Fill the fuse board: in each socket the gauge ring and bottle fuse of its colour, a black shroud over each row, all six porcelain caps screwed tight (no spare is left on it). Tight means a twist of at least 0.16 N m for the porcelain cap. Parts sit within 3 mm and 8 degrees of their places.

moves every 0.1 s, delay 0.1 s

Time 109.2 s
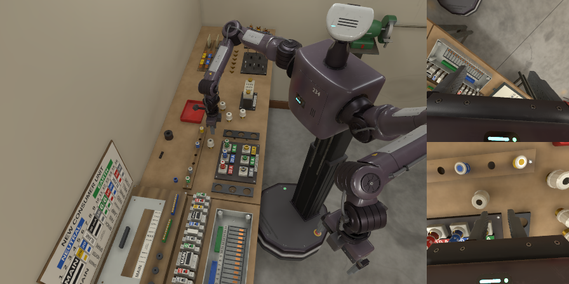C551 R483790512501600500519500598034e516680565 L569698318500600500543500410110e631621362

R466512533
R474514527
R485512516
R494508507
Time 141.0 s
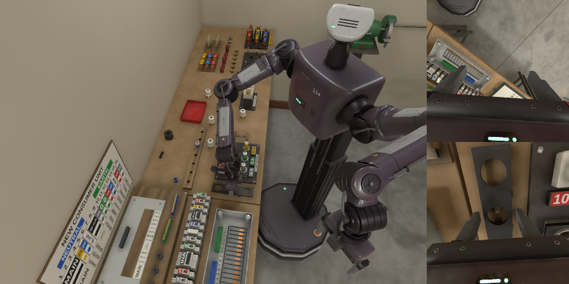C551 R507810430500600500519500598063e504710497 L569698317500600500543500410110e631621363

R501500501500500500460
R501499501500500500460
R501498501499500500490
R500495502499499501490
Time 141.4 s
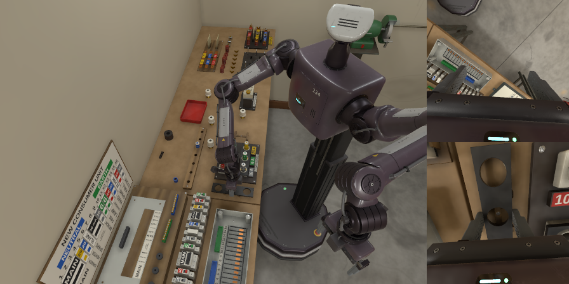C551 R507811429500600500519500598049e504710497 L569698317500600500543500410110e631621363

R500490502500496501490
R500477504500488500500
R500464508500480500500
R498458517500471500500
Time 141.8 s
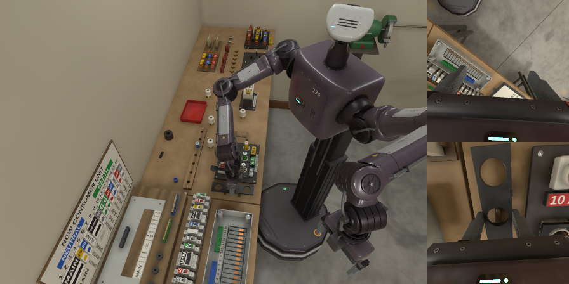C551 R507803430500600500506500600049e501705500 L569699317500600500543500410110e631621363

R497458527500465500500e485460521
R496465539501462500500e487459530
R495474546501460500500e493469538
R495484549500461499500e498477543
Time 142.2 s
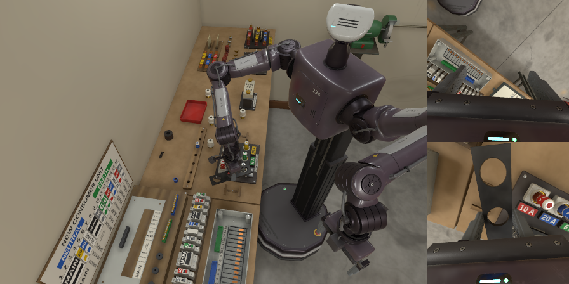C551 R505787443499600500454500589049e496689514 L569699317500600500543500410110e631621363

R494490550500462499500e503483544
R494496551500463500500e508489544
R494501550500464500500e510488541
R495508543500470500500e511496534
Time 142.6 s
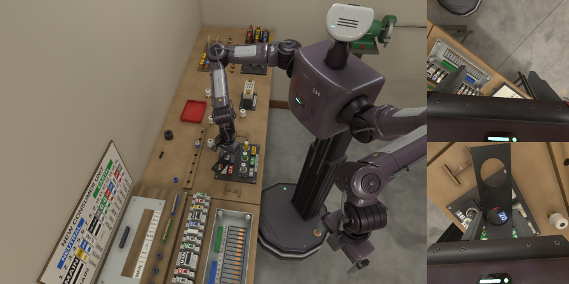C551 R502783462500600500416500555049e497684530 L569698317500600500543500409110e631621362

R496513533501477500500e510506526
R498513520501485500500e506507514
R500509508500492500500e502504504
R500504502e499500497
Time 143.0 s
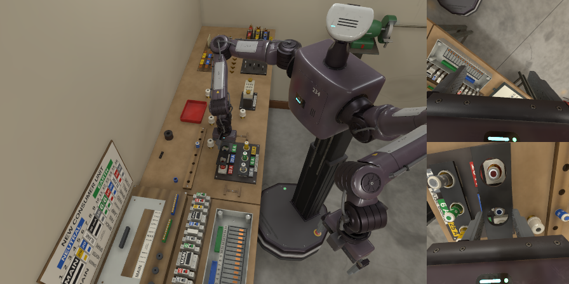C551 R500788477500600500402500522049e501684542 L569698318500600500543500410110e631621363

R501501500500499501500e499501496
R501499500e499499499
Re499499498
hold
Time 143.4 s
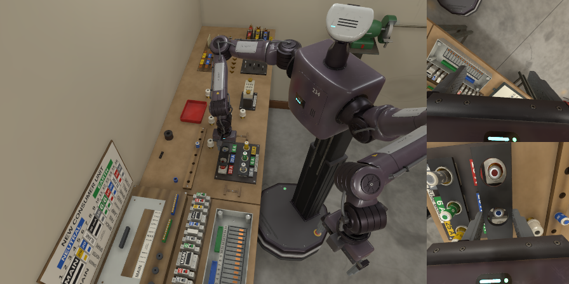C551 R499789477500600500402500519049e501684542 L569699317500600500543500409110e631621363

R501500501
R500503501
R499508501
R500518501
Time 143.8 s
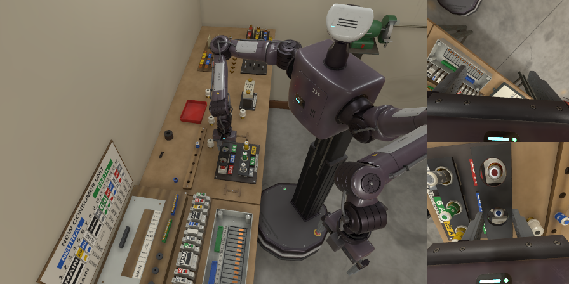C551 R499791477500600500402500519049e501685541 L569698317500600500543500410110e631621363

R500526501
R501528501
R501524501
R501516501
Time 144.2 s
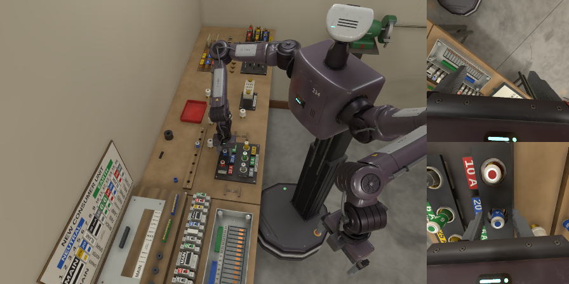C551 R499800477500600500402500519049e500689539 L569698317500600500543500410110e631621363

R501509501
R501504501
hold
hold
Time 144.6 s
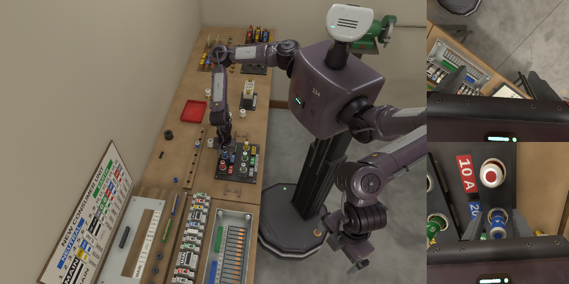C551 R499806477500600500402500519049e500692537 L569698317500600500543500410110e631621363

R500499501500500500514
hold
hold
hold
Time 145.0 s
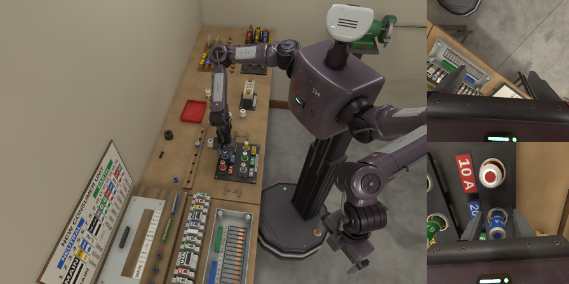C551 R499806477500600500402500519059e500692537 L569698317500600500543500410110e631621363

R501499501
R501495501
R501487501
R501473501
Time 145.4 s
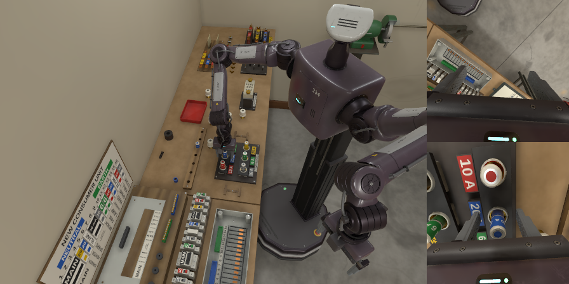C551 R499804477500600500402500519063e500692537 L569698317500600500543500410110e631621363

R500463503500499500484
R495464508500496500500
R490474516500492500500
R483488525500486500500
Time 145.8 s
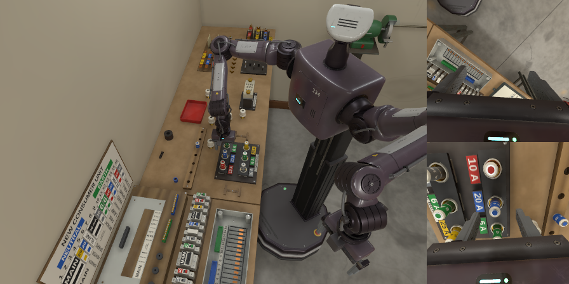C551 R497790479499600500401499514056e501685543 L569698317500600500543500410110e631621363

R478501532500482500500
R477507533500481499500e508494514
R477509532500481500500
R479512529500482500500
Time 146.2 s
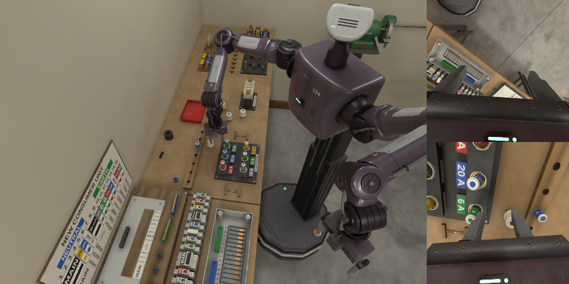C551 R488790491500600500401500488047e505682551 L569698317500600500543500410110e631621363

R482515526500484500500
R489513517500489501500
R496510508500494501500
R500505503
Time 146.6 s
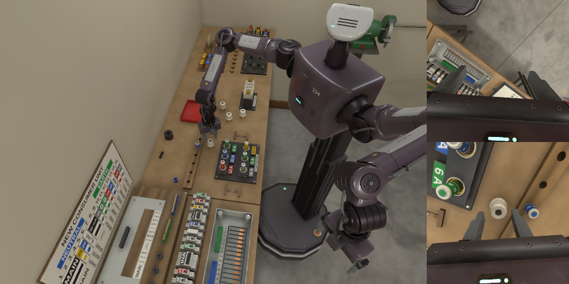C551 R481796500500600500405500468047e508682554 L569698317500600500543500410110e631621362

hold
hold
hold
hold
R500504500
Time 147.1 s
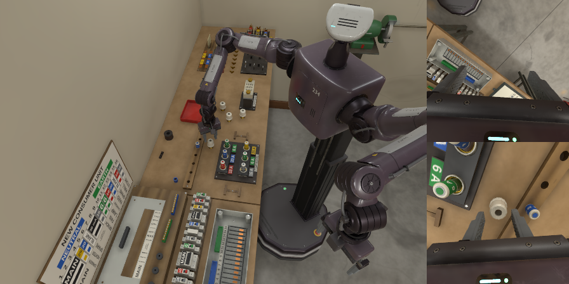C551 R480797501500600500406500467047e507682554 L569698317500600500543500410110e631621362

R500508500
R501515501
R501519501500500500478
R501515500
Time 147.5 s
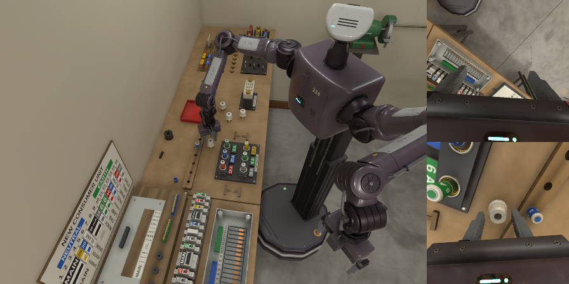C551 R480802501500600500406500467047e507684553 L569698317500600500543500410110e631621362

R501508500
R501503501
R501501501
hold
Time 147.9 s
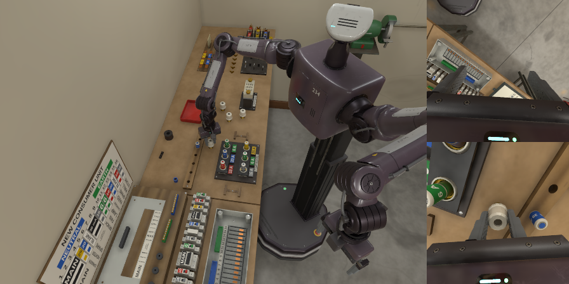C551 R480805501500600500406500467033e506686551 L569698317500600500543500409110e631621363

R501500501500500500490
R501500501500500500490
hold
R501496501
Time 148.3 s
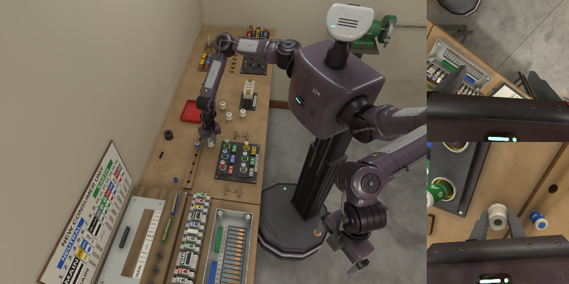C551 R480805500500600500406500467033e506686551 L569698317500600500543500410110e631621362

R501489501500498500500
R503475498500493500500
R506463494500487500500
R511461488500484500500
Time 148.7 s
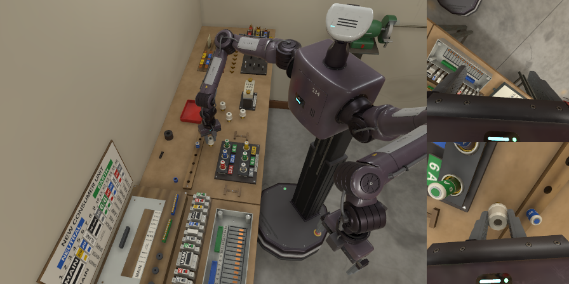C551 R481798500500600500408500460033e507684553 L569698317500600500543500410110e631621363

R517464482500482500500e498484499
R522470476500481500500
R526477471500481499500
R529484468500481499500
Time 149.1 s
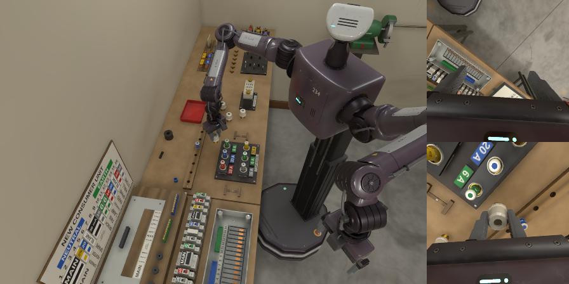C551 R489783491499600500423499436033e507677554 L569698317500600500543500410110e631621363

R531489466500481500500
R531493466500482500500
R530496467500482500500
R528498469500481500500
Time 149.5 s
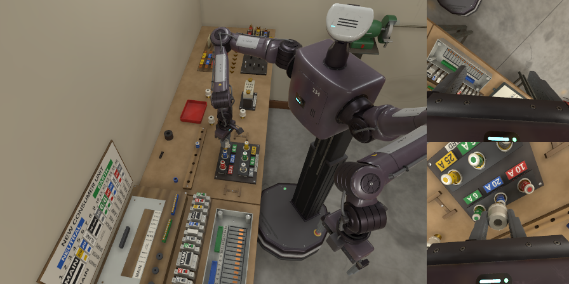C551 R502779476500600500444500417033e501676544 L569698317500600500543500410110e631621363

R527498471500481500500e487500464
R526499473500481500500e489499463
R525501474499482500500e491500464
R524503475499483500500e493502465
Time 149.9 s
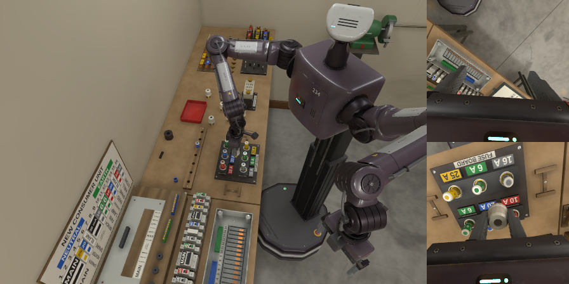C551 R514779463500600500471500404033e496676528 L569699317500600500543500409110e631621363

R521505477500484499500e495505467
R514506485500489500500
R507506494499495500500
R503503500499498500500
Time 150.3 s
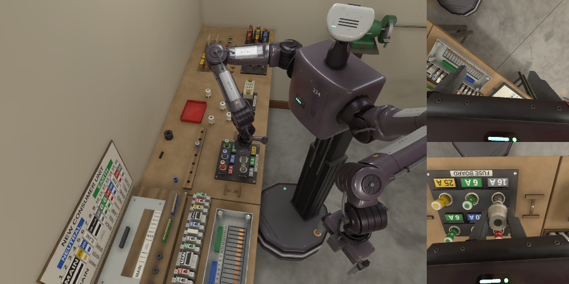C551 R522782454500600500491500400033e495678514 L569699317500600500543500410110e631621362

hold
hold
hold
R500502501
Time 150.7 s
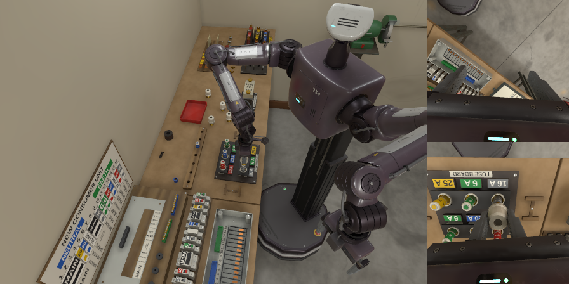C551 R522782455500600500491500400033e495678514 L569698317500600500543500409110e631621362

R499505501
R499511502
R500516502
R501517502
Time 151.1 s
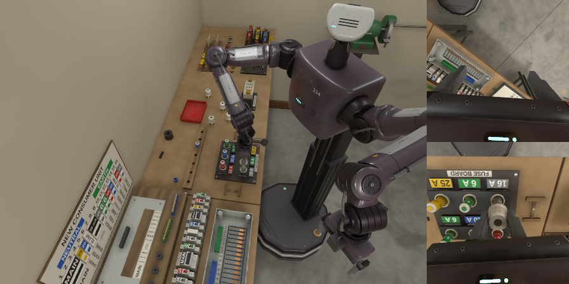C551 R522786455500600500491500400033e495680514 L569699317500600500543500410110e631621362

R501515501
R501510501
R500505501
hold
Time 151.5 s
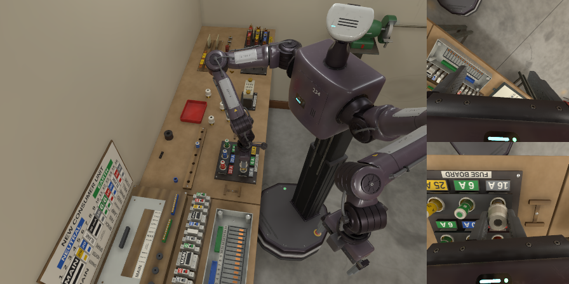C551 R522791455500600500491500400033e495684513 L569698317500600500543500409110e631621362

R501500501
hold
hold
R501503501
R501507501
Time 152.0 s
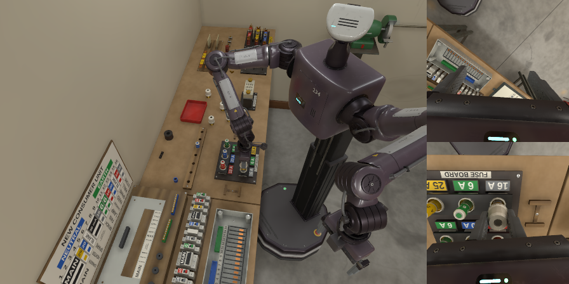C551 R522792455500600500491500400033e495684513 L569698317500600500543500410110e631621362

R501508502
R501507502500503500500
R501504502500516500500
R501501501500530500500
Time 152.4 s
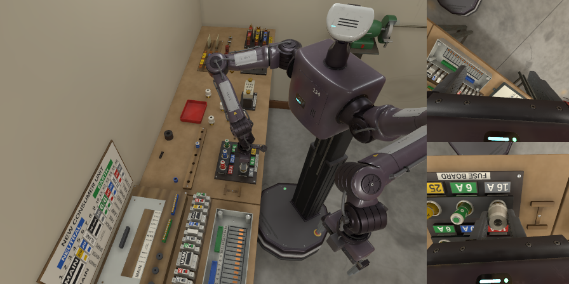C551 R522795455500600500486500401033e495686512 L569698317500600500543500410110e631621362

R501501501500543500500
R501501501500552500500
R501501501500555500500
R501501501500556500500
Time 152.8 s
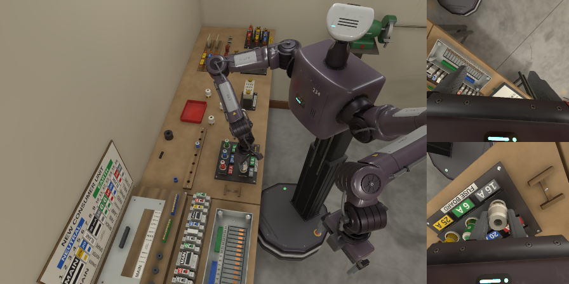C551 R522795455500600500427500431033e496691515 L569698317500600500543500409110e631621362

R501501502500556500500
R501501502500556500500e503511505
R501501502500556500500
R501501502500556500500
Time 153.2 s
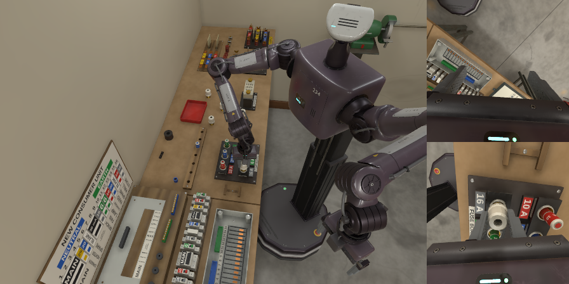C551 R522795455500600500400500508033e497696518 L569699317500600500543500410110e631621362

R501501502499555500500
R501501502499555500500
R501501501500556500500e503509503
R501501501500556500500e500501499
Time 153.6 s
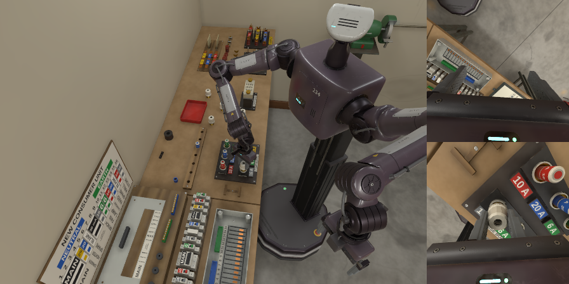C551 R522795455500600500448500585033e499702520 L569698317500600500543500410110e631621362

R501501501499556500500e500500500
R501501501499556500500e499499500
R501501501499556500500e500500500
R501501501499555500500
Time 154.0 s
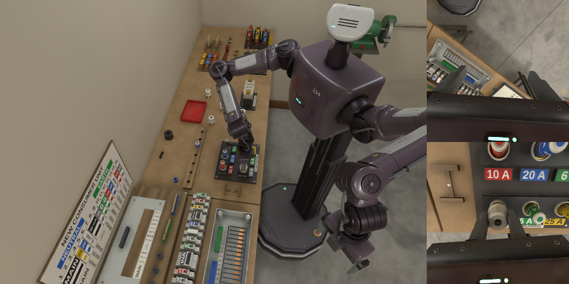C551 R522795455500600500528500596033e499701520 L569699317500600500543500410110e631621363

R501501501499556500500e500500500
R501501501499556500500
R501501501499556500500e500499500
R501501501499556500500e500498498
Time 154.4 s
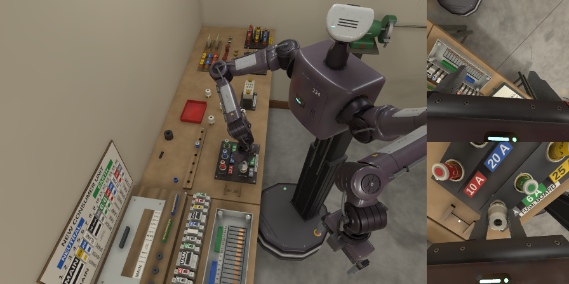C551 R522795455500600500590500543033e499702520 L569698317500600500543500410110e631621363

R501501501500556500500
R501501501500556500500e500501500
R501501501499556500500e500499499
R501501501500554500500
